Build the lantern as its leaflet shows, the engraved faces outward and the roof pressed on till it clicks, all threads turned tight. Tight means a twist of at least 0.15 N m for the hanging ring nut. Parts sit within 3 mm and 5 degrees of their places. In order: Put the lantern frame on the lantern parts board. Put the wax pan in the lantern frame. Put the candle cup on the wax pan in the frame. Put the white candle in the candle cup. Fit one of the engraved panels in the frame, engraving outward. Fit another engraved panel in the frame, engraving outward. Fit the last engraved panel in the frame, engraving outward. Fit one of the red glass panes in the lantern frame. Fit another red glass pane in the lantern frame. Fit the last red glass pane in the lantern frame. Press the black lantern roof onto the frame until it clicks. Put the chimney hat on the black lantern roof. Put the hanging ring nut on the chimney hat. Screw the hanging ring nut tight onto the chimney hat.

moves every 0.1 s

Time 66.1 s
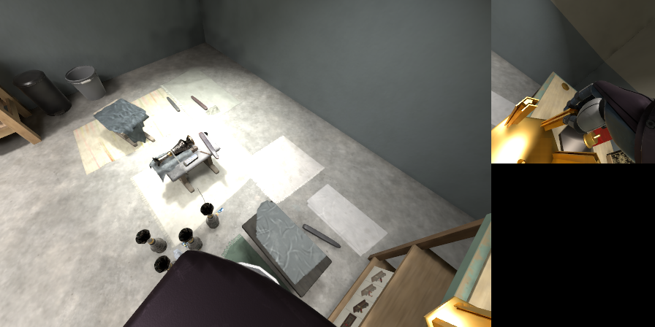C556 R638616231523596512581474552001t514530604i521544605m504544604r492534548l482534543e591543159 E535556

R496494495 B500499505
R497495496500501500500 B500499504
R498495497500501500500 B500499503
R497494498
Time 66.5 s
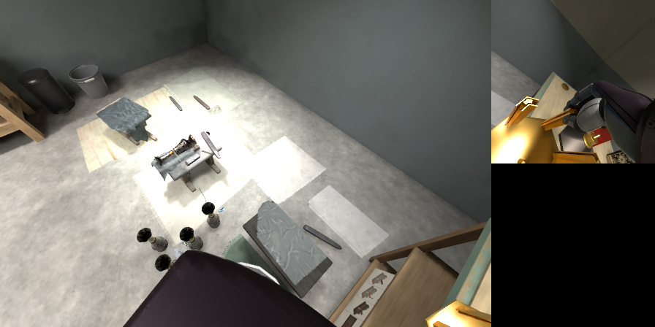C556 R638616230524596512582474551001t514530604i521544605m504544604r492534548l482534543e590542158 E535556

R497494498
R497494499
hold
hold
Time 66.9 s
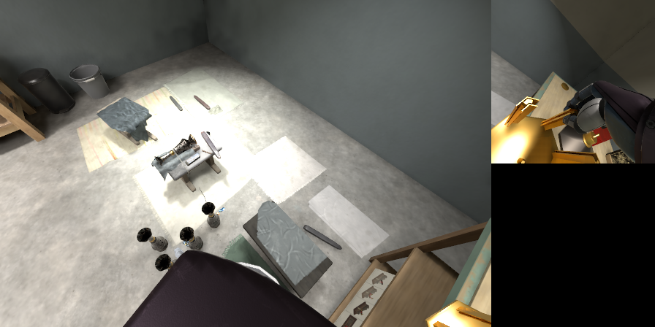C556 R637615229524596512582474551001t514530604i521544605m504544604r492534548l482534543e590542158 E535556

R503492502501501498500
R509490505501501496500
R513488507501501495500
R513489509501500496500
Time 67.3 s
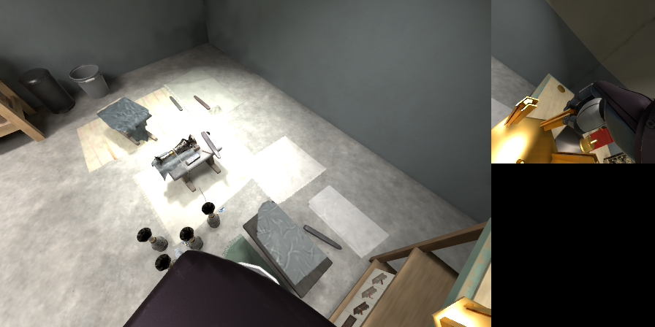C556 R642614231528595513581469550001t514530604i521544605m504543604r492534548l482534543e591543159 E535556

R511490510501498497500
R509490511501496497500
R508490511501496498500
R508491511501496499500
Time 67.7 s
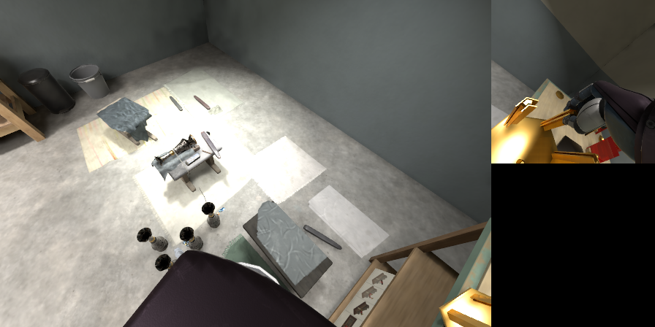C556 R647613236530594515578466553001t514529604i521544605m504543604r492534548l482534543e594545161 E535556

R506491509500497500500
R505492508500498500500
R505492507500498500500
R505492507499498501500
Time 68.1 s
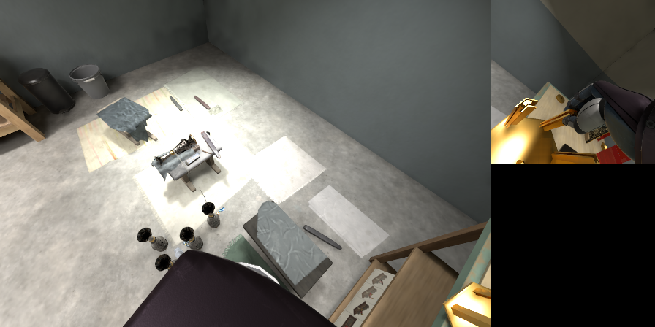C556 R650612239529594516576467556001t514529604i521543604m504542604r492534548l482534543e596546164 E535556

R505492508499498501500
R505492508499498501500
R505492508499498501500
R505493508499498501500
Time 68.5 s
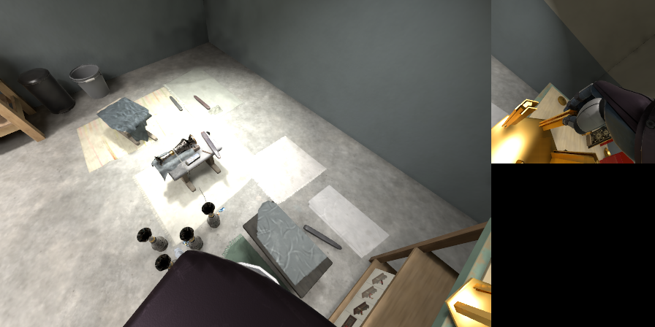C556 R653612242527595515575469559001t514529604i521543604m504542604r492534548l482534543e598547166 E535556

R506493508499498501500
R506493509499498502500
R506493509
R507494509499499501500
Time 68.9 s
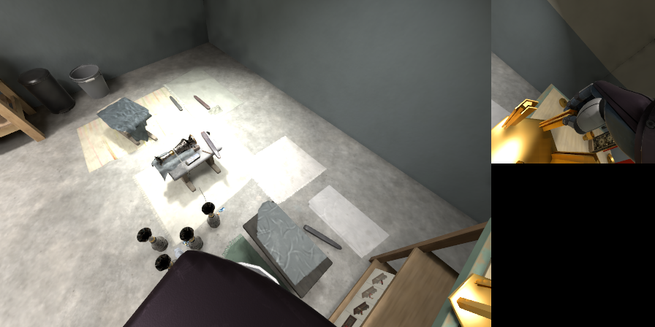C556 R657612245525596515574472561001t514529604i521543604m504542604r492534548l482534543e600548169 E535556

R507494509499499501500
R505495508499499501500
R502494506
hold
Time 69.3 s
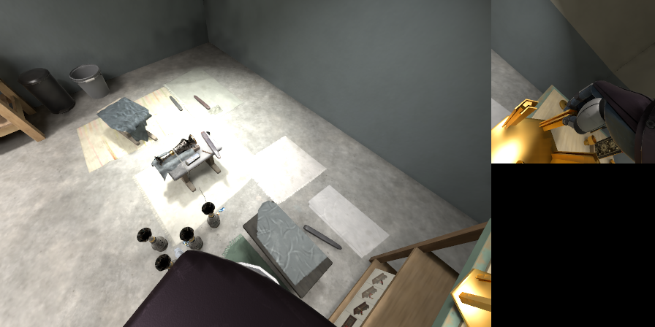C556 R660613248523596514574473562001t514529604i521543604m504542604r492534548l482534543e602550172 E535556

hold
hold
R502493504500501500500
R507494508
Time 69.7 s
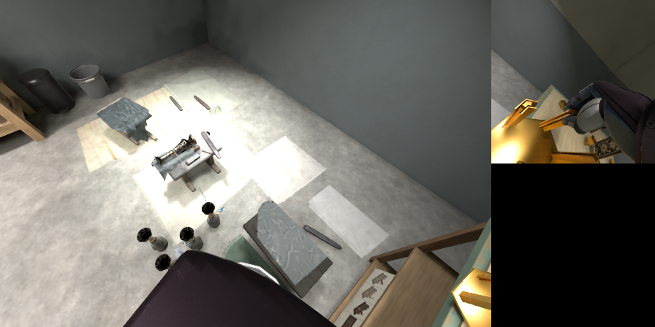C556 R661613249523596514574473561001t514529604i521543604m504542604r492534548l482534543e603551173 E535556

R511493512500501500500
R512494512499502500500
R515494511499504500500
R517494509499505501500
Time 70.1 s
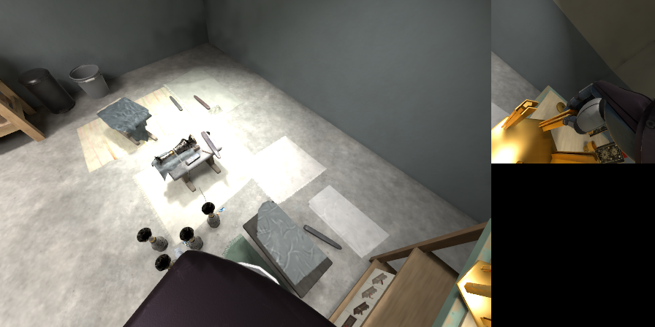C556 R668614254523597512577475559001t514529604i521543604m504543604r492534548l482534543e606554179 E535556

R519494507500507501500
R520495504500509501500
R520497501499511500500
R521496499499512500500
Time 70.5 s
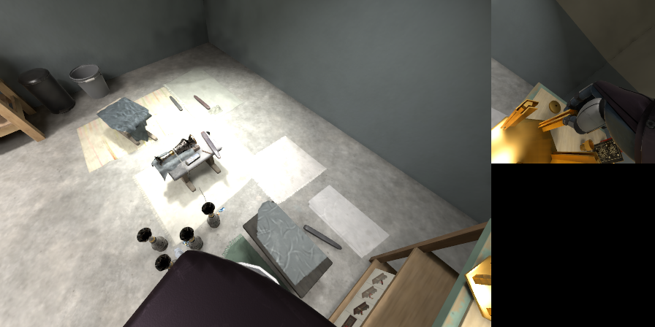C556 R677615255523597508584476549001t514529604i521543604m504543604r492534548l482534543e608558186 E535556

R520496498500512500500
R520497497500511499500
R520498497500511499500e505503519
R519497497500511499500
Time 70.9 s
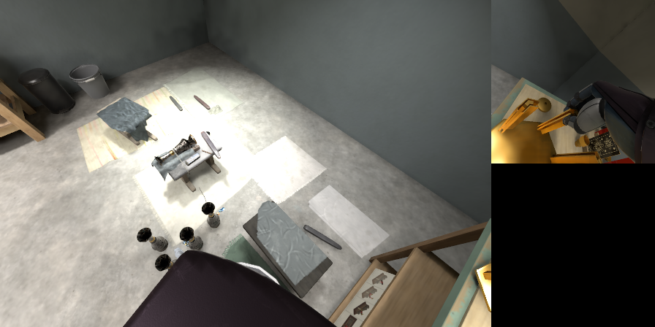C556 R686616254523597504591477535001t513529604i521543604m504543604r492534548l482534543e610560194 E535556

R518497497500511499500
R516499496499510500500
R514500496500509500500
R512500496500507499500
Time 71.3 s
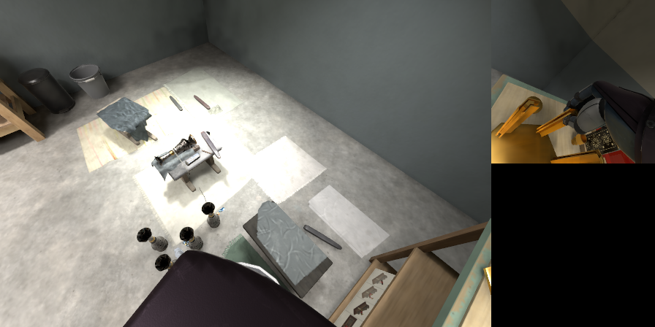C556 R694619252523597501595477522001t513530604i521543604m504543604r492534548l482534543e612563202 E535556

R509501497500505499500
R505501499
R503501500
R502502500
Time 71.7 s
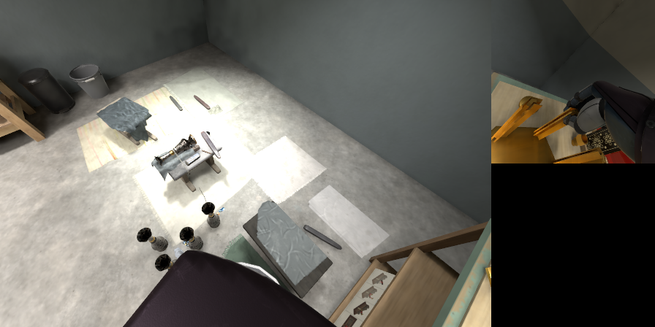C556 R698622252524597500595477520001t513530604i521544605m504544604r492534548l482534543e612565207 E535556

R502503499500501499500
R501503499t505533480i494484491m499485489r500501499l500501499
hold
R501502499500500500500
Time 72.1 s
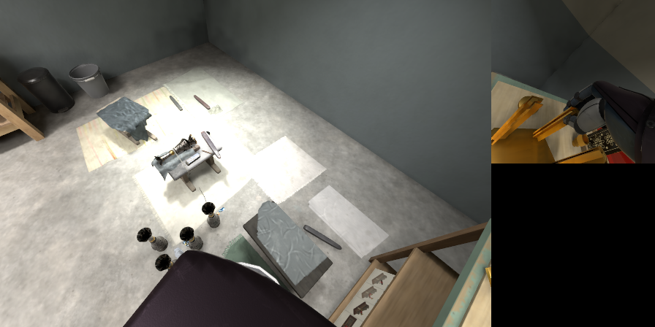C556 R699622252524597500595476519001t513530603i521544604m505544604r492535547l482534543e613566210 E535556

hold
R500502499
Rr500501500l500501500
R500506499t502519492i497492496m499492495
R499506499t500499500i500499500m500499500r500499500l500499500
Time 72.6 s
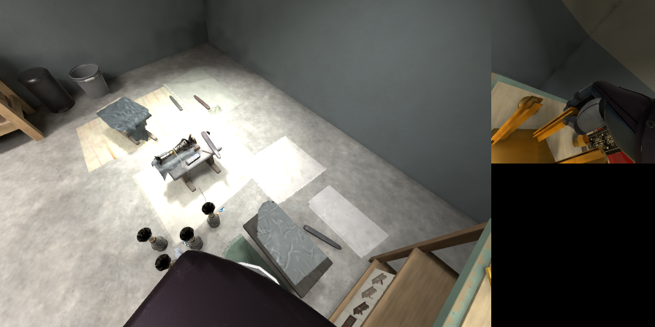C556 R700623252524597501595476519002t513529603i522544604m505544604r492536547l482535543e614567210 E535556

R498506499t500498500i500502500m500502500r500499500l500499500
R498506499t500496500i500504500m501504500
R498501499t500499500i500502500m500502500
R497490499t500498500i500503500m500503500
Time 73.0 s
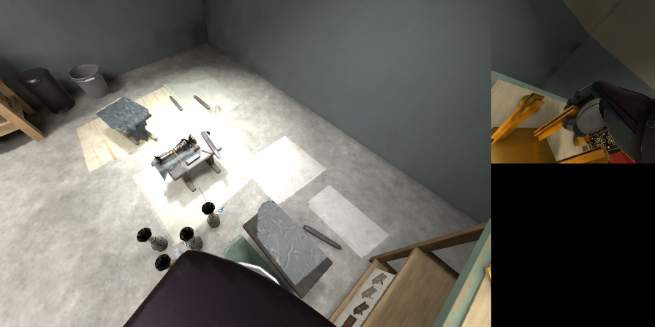C556 R699623252524597500595476519009t514525604i522547605m505547604r492535547l481534543e612567210 E535556

R496479499500499500500t499488500i501514500m500514501r500500503l501499503
R493471499500496500500t499473500i500524501m500525502r500499503
R486471497500490501500i501526501m500527501r500499506l501499505
R474478494500480502500t500486500i498518500
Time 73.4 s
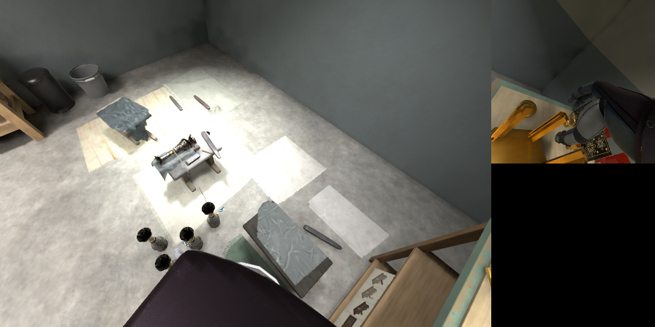C556 R695613251524597503593477528059t513501604i523573606m505573606r492533552l482533547e613562202 E535556

R465483491499474504500l500499502
R461485490499471506500r500500502l500500501
R459485491498470507500m500501500l500500501
R457485492497470508500i499501500l500500501
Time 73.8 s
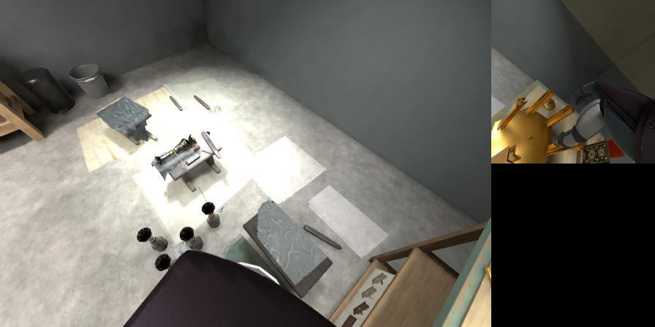C556 R680607248514599508576484563066t513500604i521578605m505578605r492533555l482533549e609555185 E535556

R455484492495471508500l500500501
R452483491494471507500l500500501
R450482491494470506500
R450483491494470505500
